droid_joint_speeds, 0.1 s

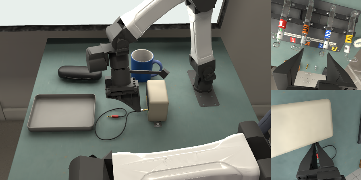R joints 12 13 113 54 70 15, 307 -175 798, -8 33 -94, 6 94 33, 6. L joints 0 24 74 81 87 -4, 400 296 887, 2 -5 -100, 6 100 -4, 75. Camera 415 541 1516, -10 -74 -66, -99 11 3

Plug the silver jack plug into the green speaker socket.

[-0.01, 0.00, 0.03, -0.04, 0.00, 0.00, 1.00, 0.00, 0.00, 0.00, 0.00, 0.00, 0.00, 0.00]
